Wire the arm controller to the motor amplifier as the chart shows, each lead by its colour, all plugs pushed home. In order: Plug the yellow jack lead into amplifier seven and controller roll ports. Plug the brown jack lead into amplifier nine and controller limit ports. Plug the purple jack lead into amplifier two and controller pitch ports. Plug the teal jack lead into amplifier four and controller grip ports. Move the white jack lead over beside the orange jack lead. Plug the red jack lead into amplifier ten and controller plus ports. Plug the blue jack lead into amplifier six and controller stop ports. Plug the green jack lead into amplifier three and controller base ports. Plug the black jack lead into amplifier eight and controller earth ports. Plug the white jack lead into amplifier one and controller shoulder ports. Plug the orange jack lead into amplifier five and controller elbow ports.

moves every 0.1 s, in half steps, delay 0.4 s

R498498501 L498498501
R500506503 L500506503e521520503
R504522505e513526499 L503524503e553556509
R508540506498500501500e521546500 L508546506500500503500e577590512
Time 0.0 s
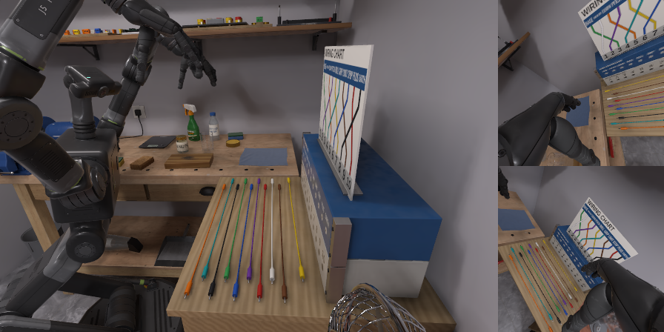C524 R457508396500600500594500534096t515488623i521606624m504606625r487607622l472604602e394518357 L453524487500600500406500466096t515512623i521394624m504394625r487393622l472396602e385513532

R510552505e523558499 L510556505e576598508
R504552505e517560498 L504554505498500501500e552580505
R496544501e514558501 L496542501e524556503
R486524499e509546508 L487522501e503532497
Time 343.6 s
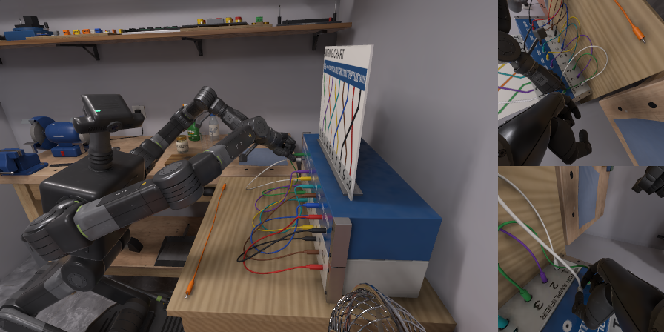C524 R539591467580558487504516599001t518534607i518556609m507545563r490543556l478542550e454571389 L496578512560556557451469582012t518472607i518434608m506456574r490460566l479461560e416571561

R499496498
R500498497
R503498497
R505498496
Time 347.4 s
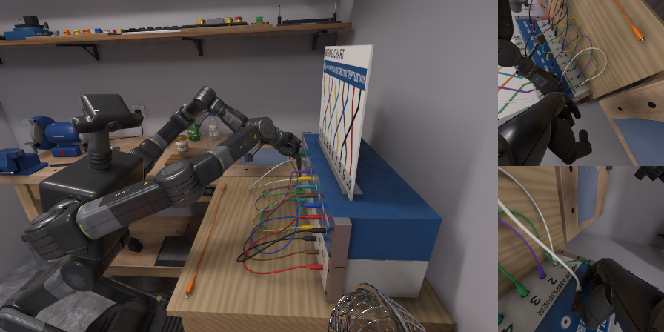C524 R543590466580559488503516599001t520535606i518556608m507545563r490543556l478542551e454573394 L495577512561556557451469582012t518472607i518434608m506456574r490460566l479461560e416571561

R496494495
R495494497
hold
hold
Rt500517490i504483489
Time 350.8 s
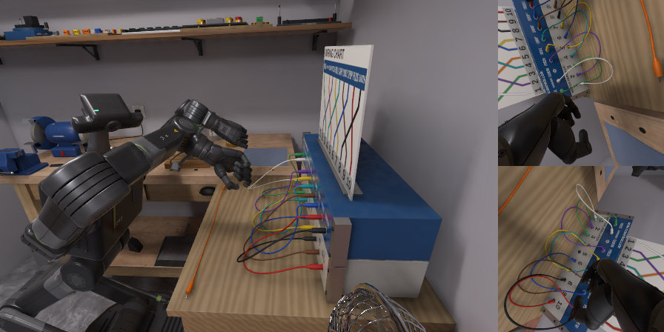C524 R492584402552554434564526572013t517528607i517566608m506543574r490540566l479539560e432547341 L488584497543556571426477563012t518472607i518434608m506456574r490460566l479461560e426561551

R446524417505538493500 L474526470496476495500
R448534428505540493500 L471534475496476493500e524478455
R451546444503540492500 L464544483496476490500e512470455
R452552457504538489500 L457552490495476488500e509468455
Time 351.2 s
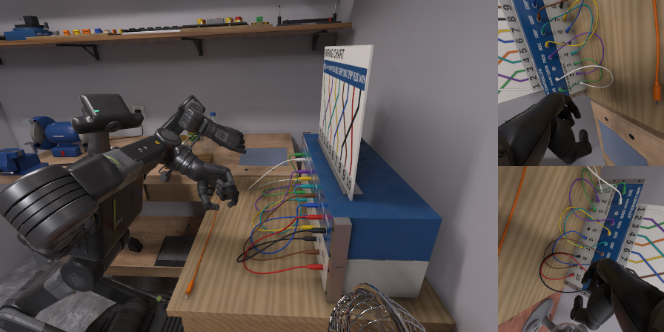C524 R481588383536556426581520555013t517528607i517566608m506543574r490540566l479539560e423548330 L484588490533557575416480551012t518472607i518434608m506456574r490460566l479461560e433556542

R454556466501536489500e510502505 L455556494495476488500e508468451
R458550470502534490500e503488513 L461550494495478488500e502462448
R466540476502528493500e503488513 L469540495496484493500e499468453
R478522484500518494500 L479524497498490494500e499478469
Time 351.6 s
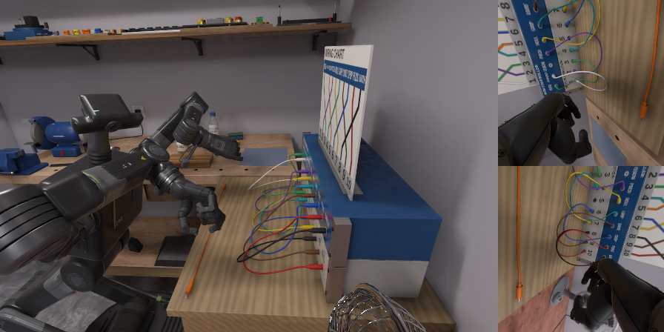C524 R470595368519558421594513532013t517528607i517566608m506543574r490540566l479539560e418551323 L479594485523558578408486537012t518472607i518434608m506456574r490460566l479461560e437551533

R489510494500508497500 L487510501499494498500e501490483
hold
hold
hold
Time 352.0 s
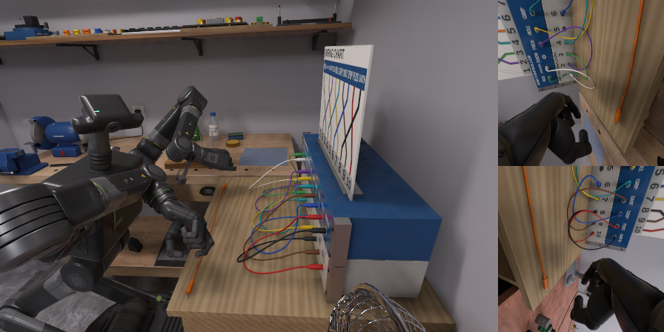C524 R461605361505559419599506510013t517528607i517566608m506543574r490540566l479539560e419551324 L471605483516558580403494524012t518472607i518434608m506456574r490460566l479461560e438544524

hold
hold
hold
R498498504 L498500501
hold
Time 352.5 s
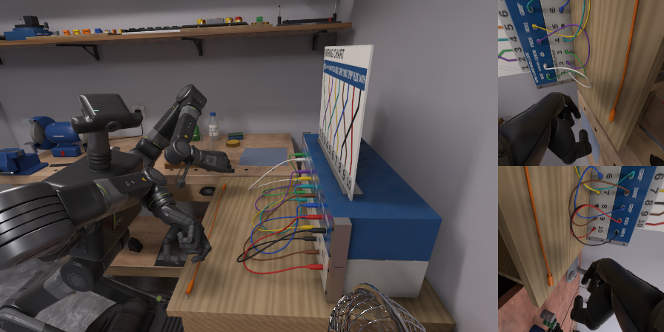C524 R460607360503559419600505507013t517528607i517566608m506543574r490540566l479539560e420550325 L469606483514558580402495521012t518472607i518434608m506456574r490460566l479461560e438543521

hold
L498498501
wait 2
R500510500500504497500e505492515 L498510501499496498500
R501526502500510497500e514486525 L498526501499494496500
R504548502499516496500e536496535 L498548501500488494500e528510462
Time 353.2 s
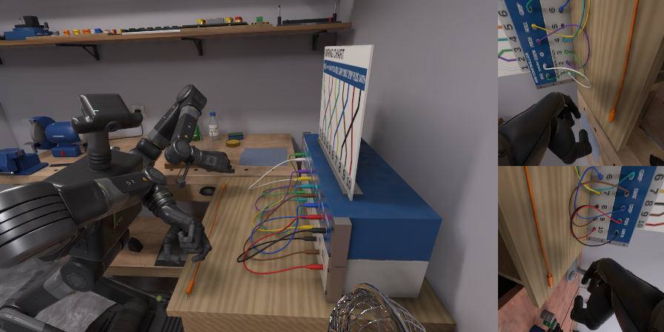C524 R460607361503559419600505507013t517528607i517566608m506543574r490540566l479539560e420550325 L470607483514559580402495521012t518472607i518434608m506456574r490460566l479461560e438543522

R504560502499520493500e549502545 L500560500499486493500e527500445
R503560500499518493500e545500546 L500560500498486494500e528504447
R500550500500514494500e536502538 L497552500499490496500e528514459
R498538501 L496540501e526520475
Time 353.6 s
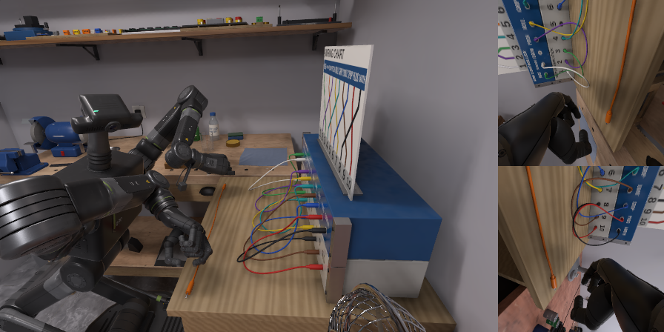C524 R460610361500559419600504502013t517528607i517566608m506543574r490540566l479539560e421549327 L469610483513559580402496519012t518472607i518434608m506456574r490460566l479461560e440544520

R498530501 L497530500
R498520501 L498520501
R498514501 L498514501
hold
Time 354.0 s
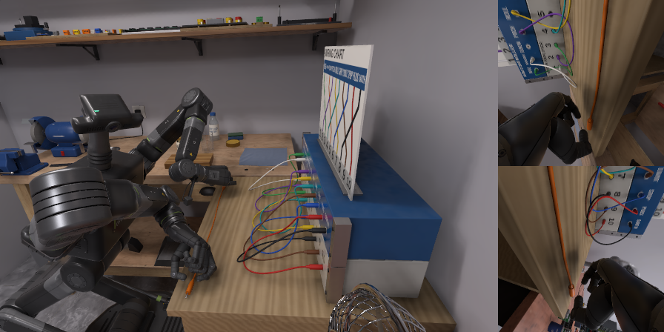C524 R461622361493558419600500491013t517528607i517566608m506543574r490540566l479539560e430549336 L469622484508558581401500510012t518472607i518434608m506456574r490460566l479461560e446545511

hold
Lt501500500
hold
Rt502500500
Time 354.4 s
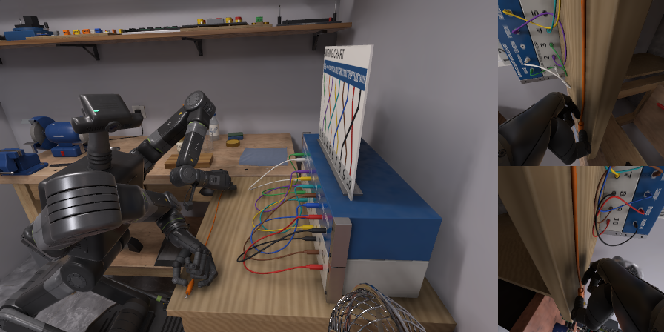C524 R461626361493559419600500491012t516528606i517566608m506543574r490540566l479539560e433552338 L469626484508558581401500510012t517472606i518434608m506456574r490460566l479461560e449548509

Rt502505500i501495500 Lt501495500i500505500
Rt501505500
hold
Ri501495500 Li501505500
Ri501495500 Li501505500
Rt501501500i501495500 L496502501t501499500i501505500
Rt501502500i501494499 Lt501498500i501505500
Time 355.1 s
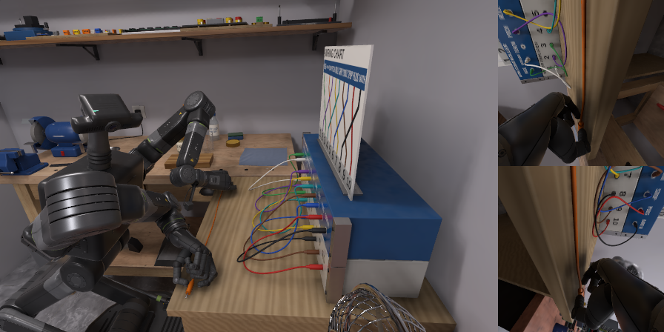C524 R461626361493559419600499491009t517530606i518565608m506543574r490540566l479539560e433552338 L470626483508559581401500510008t517469606i518436608m506456574r490460566l479461560e449548509

Rt501503500 Lt501497500i501506499
Rt500503500i500494499 Lt500497500
Ri500495500 Lt500497500i501506499
Rt500498500i500499500 Lt501499499i501504498
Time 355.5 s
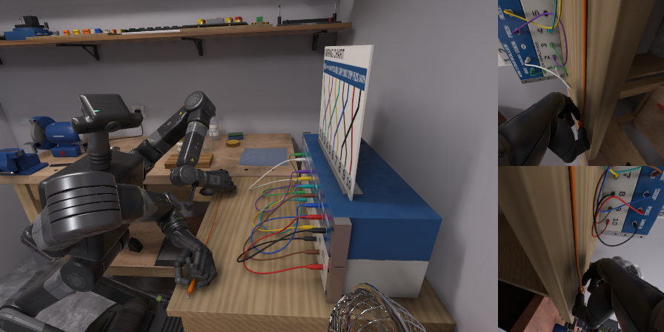C524 R462626361493559419600499491005t517533606i518562609m506543574r490540566l479539560e433552338 L470626483509559581401501510005t517467606i518438608m506456574r490460566l479461560e449548509

Rt502506496i502492495m500500498r500500499l500500498 Lt501491494i502511493m500500497r500500497l500500498
Rt502514491i503486490m500500497r500500497 Lt503483489i504518488
Rt503519488i504481487m500500497l501500497 Lt503482488i504519487m500500497r500500497l501500497
Rm500500497r500500497 Lt503481488i505520487m500500497r500500497
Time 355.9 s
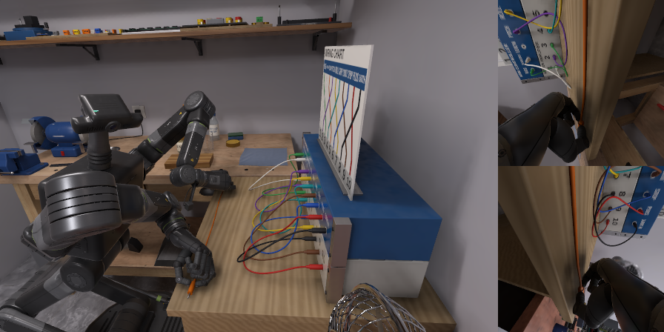C524 R461626361493559419600499491001t517535606i518559608m506543574r490540566l479539560e433552338 L470626483509559581401501510001t517465606i518441608m506456574r490460566l479461560e449548509

Rt502519489i503480488m500500497r500500497l501501497 Lm500500497r500500497l501499497
Rm500500497 Lm500500497r500500497
Rt503519488i504480487m500500497r499500497l500500498 Lm500500497r500500497l500500498
Rm500500497r499500497l500500498 Lm500500497l500500498
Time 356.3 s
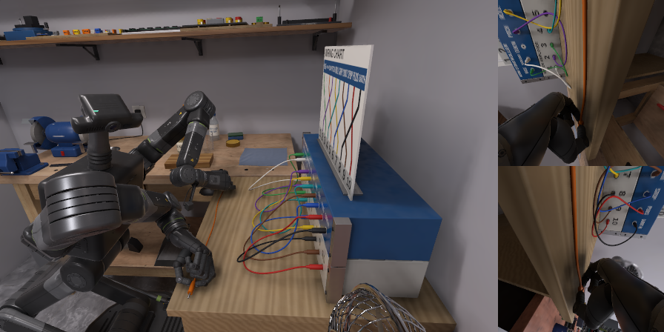C524 R461626361493559419600499491000t518536605i519558607m506543572r491540564l479539558e433552338 L470626483508559581401501510000t517464605i518442608m507456571r490460563l479461557e449548509

Lm500500497r500499497l500500498
Rm500500497r500501498l500501498
Lm500499498l500499498
hold
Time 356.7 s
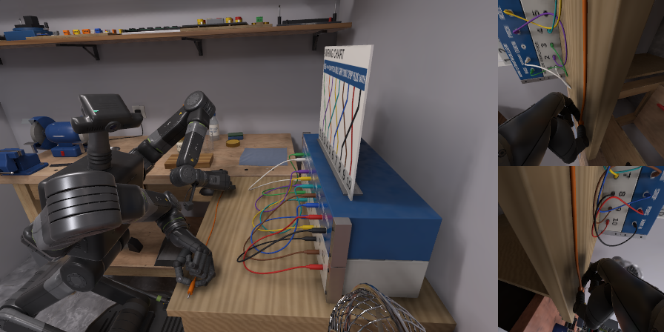C524 R461626361493559419600499491000t517536606i519558608m506543568r490540560l479540555e433552338 L470626483509559581401500510000t517464606i518442608m507456568r490460560l479460554e449548509

Rm500501499r500501499l500501498 Lm500499498r499499499
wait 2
R494496500t503518489i504482488m500501499r500501499 L496496501t502483489i504519488r500498499l500499500
R494484502t503517490i504483489 L494484500t502484490i504518489
R495464504t502516490r500501499 L495464497500502500500i504517489
R495446507498494501500t501512492i503487492 L495446494501504502500t502488493i503514492l500500499
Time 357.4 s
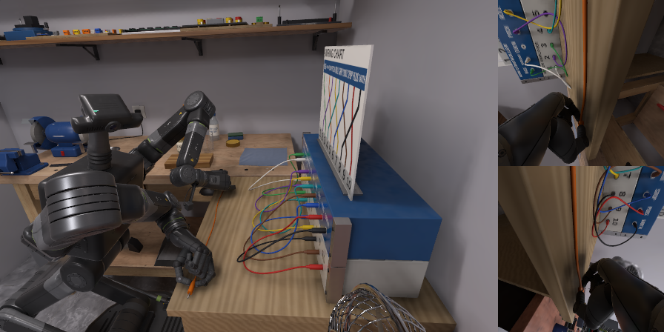C524 R461626361493559419600499491000t517536606i518558608m506544563r490542557l478542551e433552338 L470626483509559581401500510001t517464606i518442608m507455563r490458556l478459551e449548509

R501432507500486506500t501508495i502491495m500500499r499501499 L500434494501512504500t501493496i502509495m500499499
R511426509499476508500t500506496i501493496 L509426492502522509500t501494497i502508496m500500499
R519422510499468511500e436476463 L518422490502528511500e447474554
R523424512499462514500t500507496i501492496m500500501e437484462 L521422490503532513500t501493496m500500501e449480555
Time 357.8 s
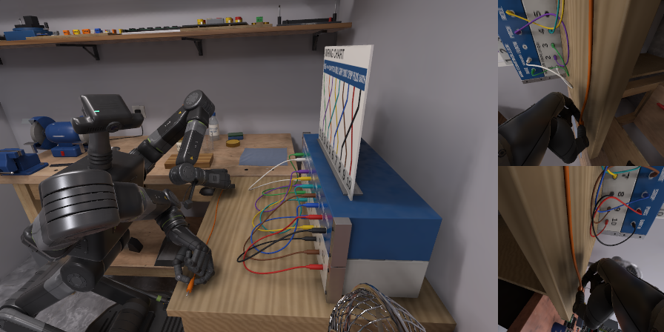C524 R461623361493559419600500491001t518536606i518558608m506545563r490542556l478542551e431550337 L469623483509559581401500511001t517464606i518442608m507455563r490457556l478458551e447546510

R527428519499462514500t501509495i502491495e450490470 L526428490505534512500t501491495i501510494l500500501
R533436532498460513500t501511494i502490494e479504479 L530436492505538512500t501490494i501511493e476514558
R540446550495460512500t501512493i502488493e509512495 L537448494506538510500t501488493i502512492e493534559
R545454561494462511500t501514492i503487492 L541456496506540510500t501486492i503514491l501500500e496536554
